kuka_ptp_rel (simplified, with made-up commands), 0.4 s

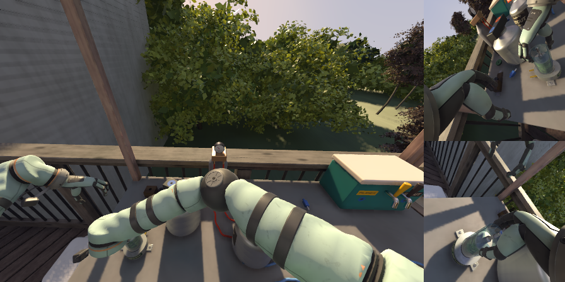R joints 95 -7 -96 68 -150 79 -102, 422 211 122, 0 2 -100, 99 16 0, 46, tips 13 11 105, 20 69 105, 5 69 105. L joints 45 57 -23 73 -115 95 97, 536 337 200, -1 -1 -100, -41 91 0, 54, tips 13 -6 105, 20 -72 106, 5 -72 105. Torso joints 315. Base. Camera 114 -16 666, 83 -19 -53, -21 -98 2

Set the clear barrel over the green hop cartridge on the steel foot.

R: PTP_REL {A1 -0.95, A2 2.44, A3 0.05, A4 2.68, A5 0.03, A6 -5.49, A7 -3.24}
R: GRIP(30.8)
L: GRIP(54.4)
